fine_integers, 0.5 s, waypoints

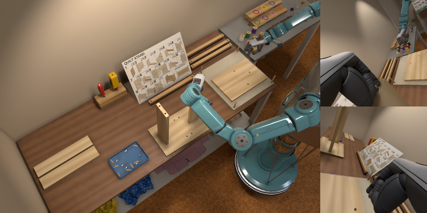R 460 -159 1010, 6 38 -92, 77 57 29, 0, tips 21 44 80, 17 48 124, 6 44 74. L 511 322 1192, 7 -35 -94, -40 85 -34, 0, tips 21 -44 80, 17 -50 125, 6 -43 75. Base. Camera 141 1084 2397, 33 -39 -86, -79 -62 -2
45953,-15895,101047,-12829,-26816,-5717,0,2109,4408,8045,1747,4761,12448,590,4354,7439,51081,32225,119196,6442,-30196,5621,0,2118,-4408,8037,1684,-5027,12520,581,-4346,7483,0,0,0

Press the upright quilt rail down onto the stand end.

46087,-15795,100985,-12830,-26809,-5692,0,2141,4506,8055,1720,4747,12395,588,4343,7477,51153,32284,116940,6434,-30126,5283,0,2143,-4449,7996,1743,-4524,12384,573,-4336,7530,5,6,0
